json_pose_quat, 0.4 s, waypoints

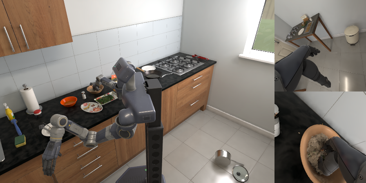R 384 -770 4, 0 0 -100, 60 -80 0, 0, tips 17 35 106, 19 55 108, 6 44 64, -10 42 58, -22 42 52. L 497 313 191, 2 -2 -100, -36 -93 1, 96, tips 15 12 123, 21 -106 124, 4 -106 125, -13 -107 122, -28 -104 102. Base. Camera 87 1003 982, -8 -86 -50, -99 12 -4
{"right": {"position": [0.384, -0.770, 0.004], "rotation": [0.001, 0.950, 0.314, 0.001], "gripper": 0.000, "thumb": [0.017, 0.035, 0.106], "index": [0.019, 0.055, 0.108], "middle": [0.006, 0.044, 0.064], "ring": [-0.010, 0.042, 0.058], "little": [-0.022, 0.042, 0.052]}, "left": {"position": [0.497, 0.313, 0.191], "rotation": [0.009, 0.983, -0.185, 0.011], "gripper": 0.096, "thumb": [0.015, 0.012, 0.123], "index": [0.021, -0.106, 0.124], "middle": [0.004, -0.106, 0.125], "ring": [-0.013, -0.107, 0.122], "little": [-0.028, -0.104, 0.102]}, "base": [0.000, 0.000, 0.000]}

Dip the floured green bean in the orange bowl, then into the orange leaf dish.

{"right": {"position": [0.381, -0.765, 0.004], "rotation": [-0.001, 0.949, 0.314, 0.001], "thumb": [0.018, 0.038, 0.104], "index": [0.019, 0.051, 0.106], "ring": [-0.010, 0.041, 0.058], "little": [-0.021, 0.042, 0.052]}}
